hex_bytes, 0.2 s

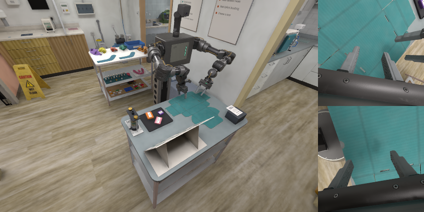R 261 771 1045, 21 98 6, 57 -7 -82, 80. L 414 725 1033, -46 83 -32, -87 -36 32, 49. Base. Camera 1659, 3 66 75, 100 -4 0

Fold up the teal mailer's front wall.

7DE7F689780080080045D829833A18818808807EC1800800800
